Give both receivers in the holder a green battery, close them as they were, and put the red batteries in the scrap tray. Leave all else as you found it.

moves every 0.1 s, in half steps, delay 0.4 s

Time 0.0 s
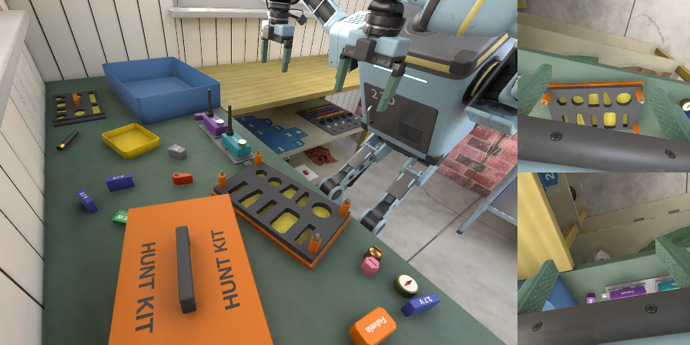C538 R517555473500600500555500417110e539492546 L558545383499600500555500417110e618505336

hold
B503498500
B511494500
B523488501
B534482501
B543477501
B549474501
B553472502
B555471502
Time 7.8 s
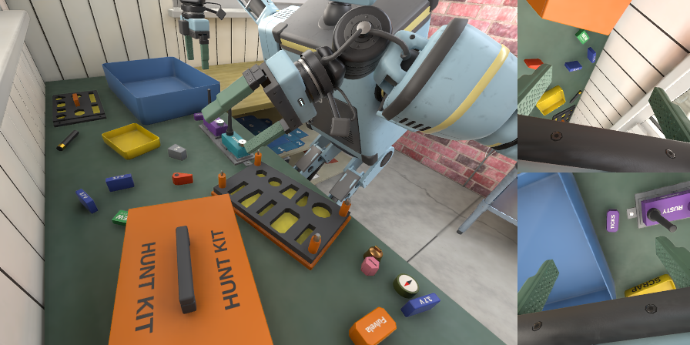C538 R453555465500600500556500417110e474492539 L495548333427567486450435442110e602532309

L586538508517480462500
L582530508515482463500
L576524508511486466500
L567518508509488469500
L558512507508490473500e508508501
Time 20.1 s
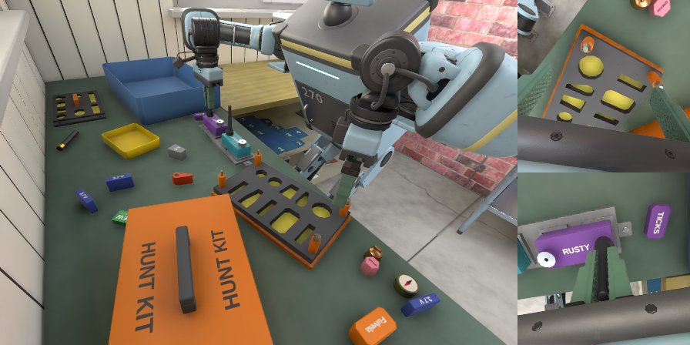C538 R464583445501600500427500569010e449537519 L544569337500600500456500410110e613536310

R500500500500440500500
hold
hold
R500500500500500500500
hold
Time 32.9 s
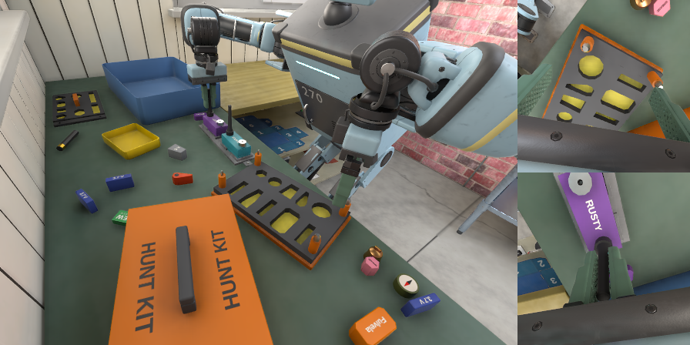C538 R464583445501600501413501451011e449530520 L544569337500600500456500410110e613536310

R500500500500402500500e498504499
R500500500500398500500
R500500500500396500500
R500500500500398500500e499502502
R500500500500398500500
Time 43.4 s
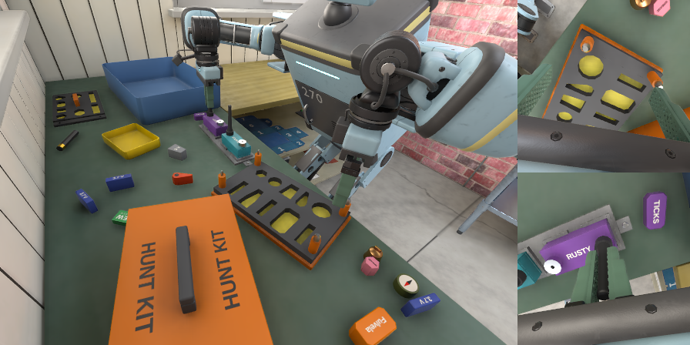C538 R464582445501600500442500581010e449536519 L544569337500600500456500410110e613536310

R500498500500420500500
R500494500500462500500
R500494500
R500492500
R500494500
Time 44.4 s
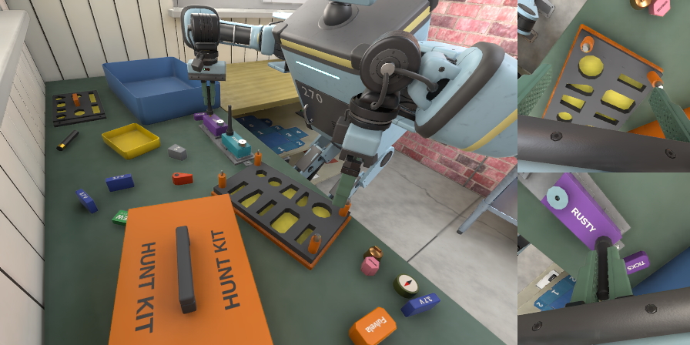C538 R464580445501600500400501491010e448537519 L544569337500600500456500410110e613536310

R473480492500564500500e500482500
R468486492500580500500
R469492491500586500500
R469496491500586500500
R469500491500586500500
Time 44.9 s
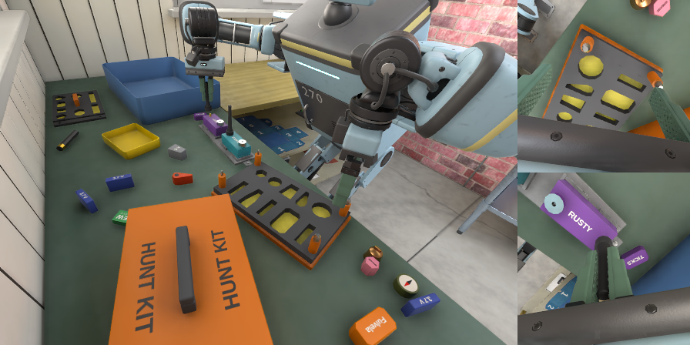C538 R462576444501600500401501513010e448534518 L544569337500600500456500410110e613536310

R470506493500588500500e500494496
R471512491499588502500e500494496
R473516492499588502500e499502497
R478520495500586500500e499506497
R483524494500586500500e499506497
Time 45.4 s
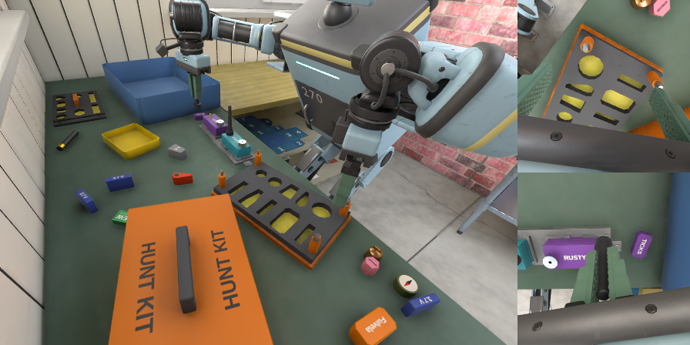C538 R453575441501600500442501581010e448533517 L544569337500600500456500410110e613536310

R485528495500588500500e499508497
R488530497500588500500e499510497
R493530497500586500500e499512502
R495534498500580500500e499512497
R496540500500568500500e500514504
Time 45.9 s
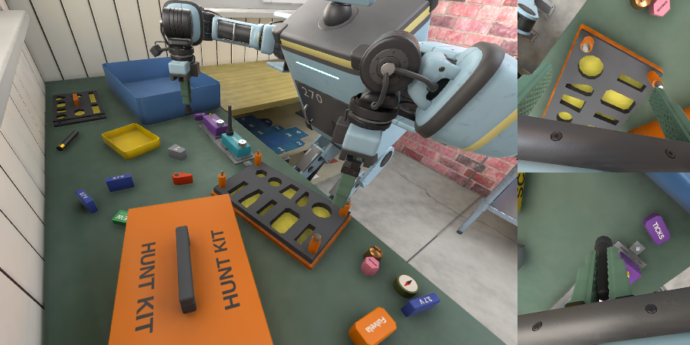C538 R447580440500600500521500598010e448534516 L544569337500600500456500410110e613536310

R497538501498542499500e501514503
R498534499498518499500
R500524500500506500500
R500514500
hold
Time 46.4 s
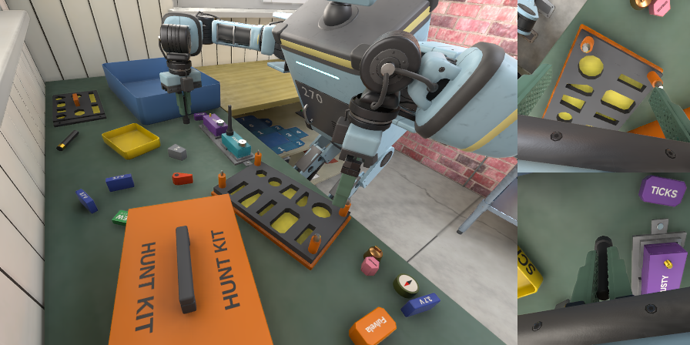C538 R445590439500600500581500559010e448538516 L544569337500600500456500410110e613535310

hold
hold
R500504500501500498515
hold
hold
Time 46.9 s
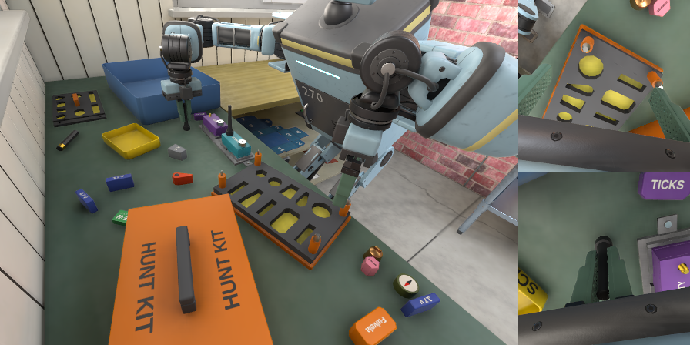C538 R445594439500600499583500555010e448539516 L544569337500600500456500410110e613535310

hold
R500490500
R500474500
R500450500
R500422500
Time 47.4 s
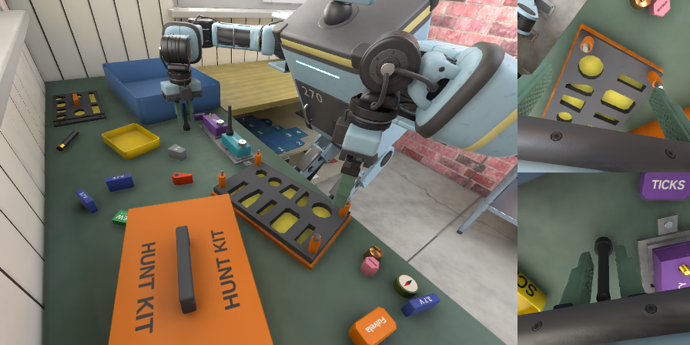C538 R445594439501600500584499555025e448539516 L544569337500600500456500410110e613535310

R506414496500508500500
R517428492500524500500e499462487
R526448485500546500500e497468481
R533466480500572500500e499476478
R537478477501586498500e498480475
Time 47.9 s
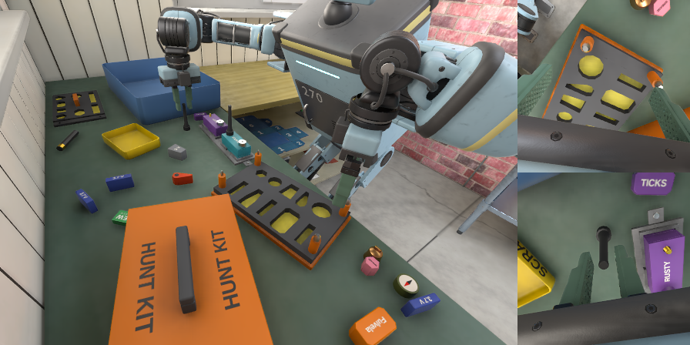C538 R445579439501600499585500553025e448534515 L544569337500600500456500410110e613535310

R538484478501592498500e499480473
R538488478500592500500e499482478
R536490479500592500500e500482476
R536492479501594498500e501480474
R538492478501594498500
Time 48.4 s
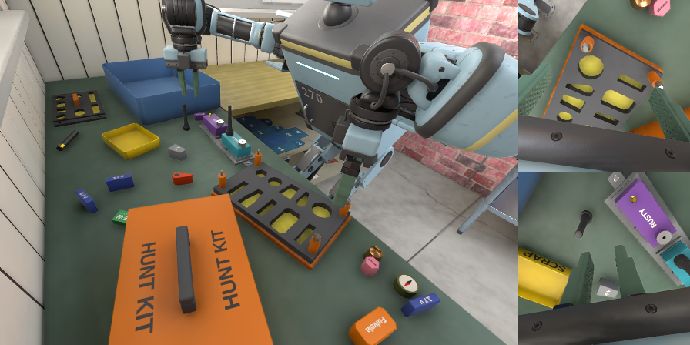C538 R454569433501600500599499489025e447526509 L544569337500600500456500410110e613536310

R538492478500592500500
R538492478500592500500
R537492477498594499500e506474472
R537492477499594497500e508470473
R538492478501592498500e509470471
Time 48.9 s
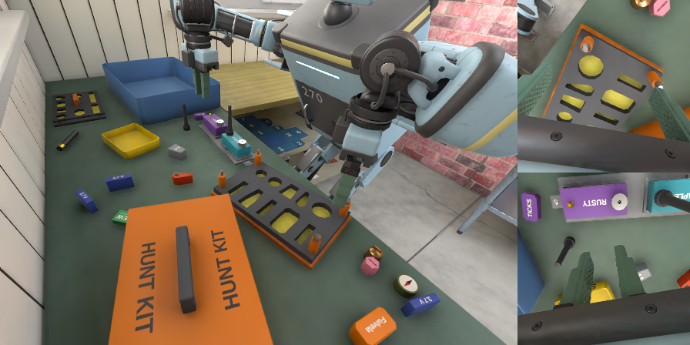C538 R464567427500600500554500416025e448521502 L544569337500600500456500410110e613536310

R538492478500592500500
R539490476500588500500
R542490475500578500500
R538496478500556500500
R530506483498530499500
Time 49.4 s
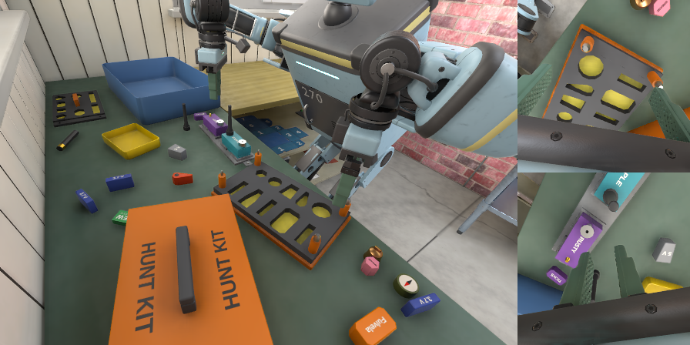C538 R475565421501600500470500405025e450514494 L544569337500600500456500410110e613536310

R518510490499512497500
R505506498501504498500
R500500500
hold
hold
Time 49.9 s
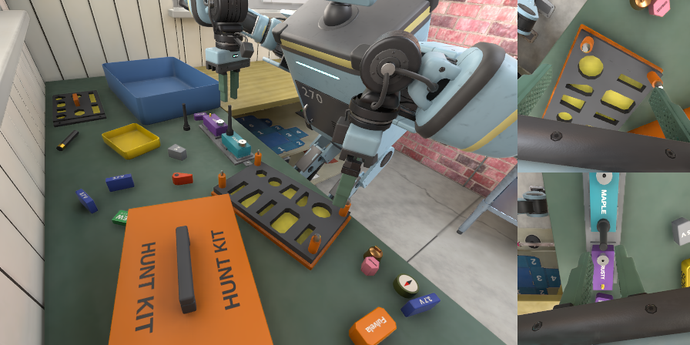C538 R484564416501600500432501427025e452510486 L544569337500600500456500410110e613536310

R500516500
R501536498499502502500
R499558497e494518493
R499570497502504501500
R498562499
R500544500
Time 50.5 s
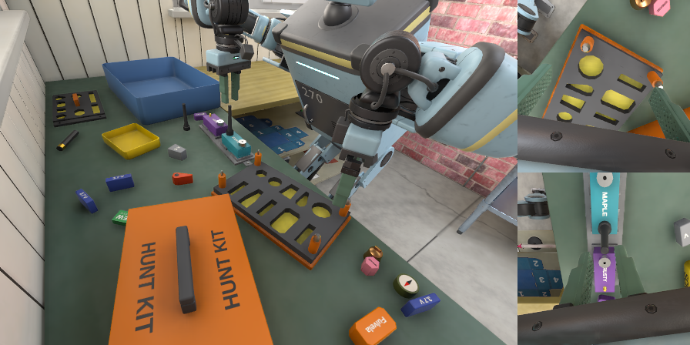C538 R484567416501600500431501428025e451512486 L544569337500600500456500410110e613536310

R500526500
R500514500
R498506499
hold
R500500500
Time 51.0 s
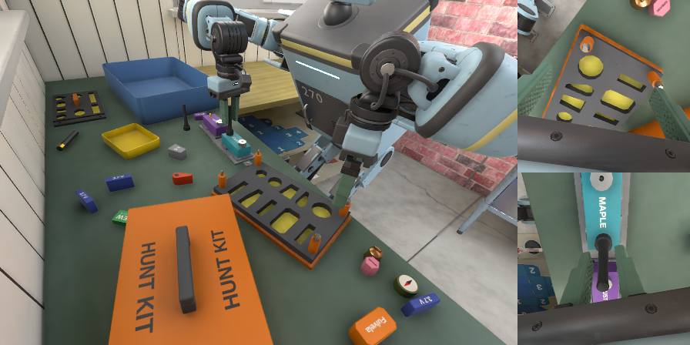C538 R484582416501600501430501429025e449518483 L544569337500600500456500410110e613536310

hold
hold
hold
R500500500500502500475
hold
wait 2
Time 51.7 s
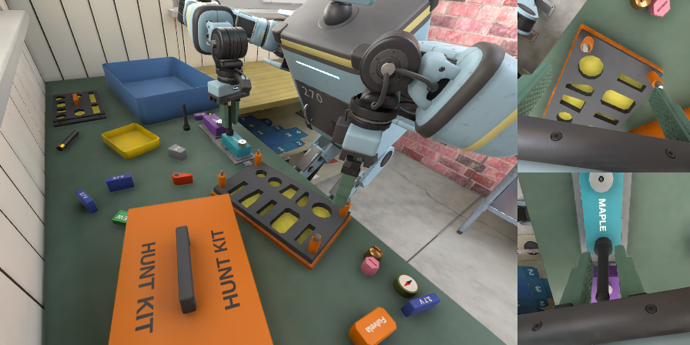C538 R484583415501600501430501429025e449518483 L544569337500600500456500410110e613536310

R500500500500476500500
R500500500500434500500
R500500500500406500500e497510501
R500500500500398500500
R500500500500398500500
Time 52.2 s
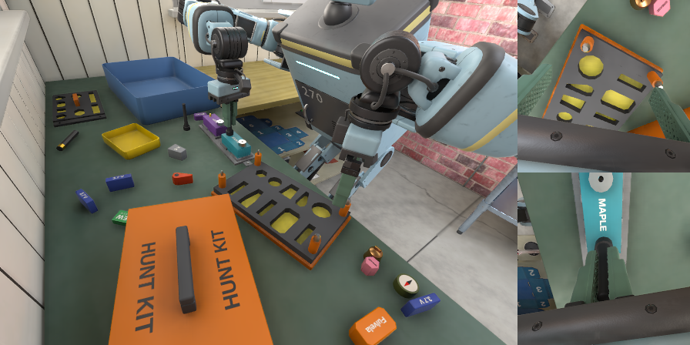C538 R484583415500600501431501428010e449519483 L544569337500600500456500410110e613536310

R500500500500398500500e498510499
R498500499500398500500
R498500499500398500500
R501500498500398500500e499508497
R501500498500398500500
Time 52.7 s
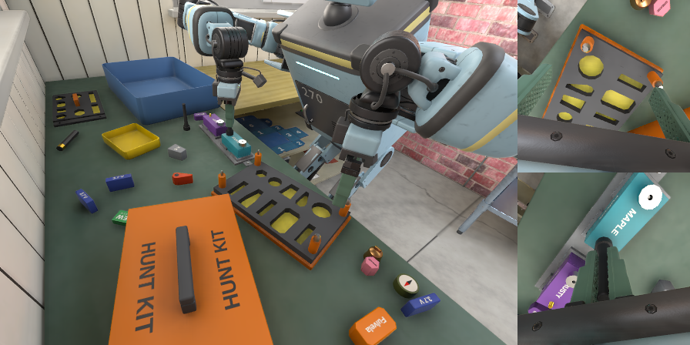C538 R484583416500600501512500401010e448522484 L544569337500600500456500410110e613536310

R501500498500398500500
R500500500500396500500e498512499
R500500500500396500500
R501500498500398500500
R501500498500398500500e499506497
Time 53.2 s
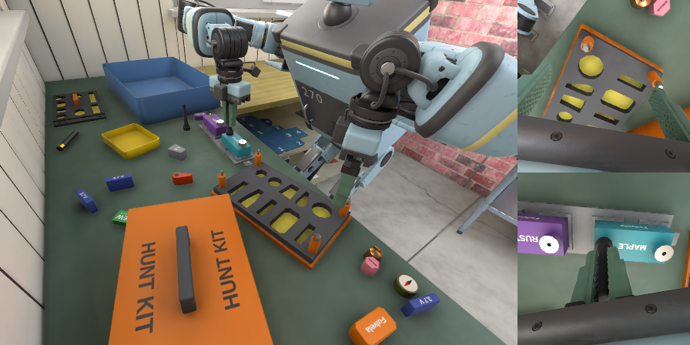C538 R484583416500600501589500454010e448525483 L544569337500600500456500410110e613536310

R501500498500398500500
R501500498500398500500
R500500500500398500500e500506500
R500502500500398500500 Le500500500
R501502498500396500500
